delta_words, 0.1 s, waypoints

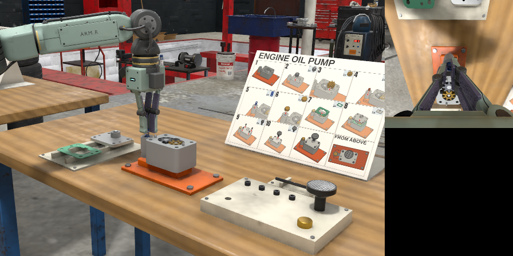R -109 310 1091, 1 100 0, 65 0 76, 8. Base. Camera 420, 0 28 96, 100 -1 0

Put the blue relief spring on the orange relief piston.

R down 14 tipleft 1 close 2 B500500500
